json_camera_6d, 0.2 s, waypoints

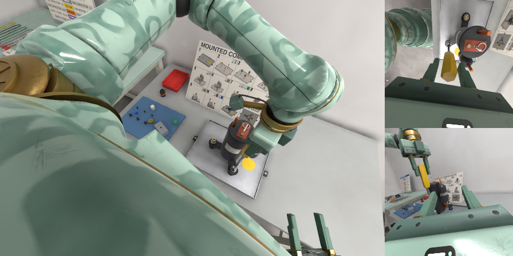R 289 233 387, -3 -96 28, 100 -2 1, 60. L 167 45 407, 0 51 86, 62 -68 40, 45. Base. Head 44 59. Camera 667, 0 -51 -86
{"right": {"position": [0.289, 0.233, 0.387], "rotation": [0.000, -0.281, -0.960, 1.000, -0.025, 0.007], "gripper": 0.060}, "left": {"position": [0.167, 0.045, 0.407], "rotation": [-0.785, -0.532, 0.316, 0.619, -0.676, 0.400], "gripper": 0.045}, "base": [0.000, 0.000, 0.000], "head": [0.768, 1.030]}

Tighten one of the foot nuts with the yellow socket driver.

{"right": {"position": [0.289, 0.233, 0.387], "rotation": [0.000, -0.281, -0.960, 1.000, -0.025, 0.007], "gripper": 0.060}, "left": {"position": [0.167, 0.045, 0.407], "rotation": [-0.782, -0.536, 0.318, 0.623, -0.673, 0.399], "gripper": 0.042}, "base": [0.000, 0.000, 0.000], "head": [0.766, 1.029]}
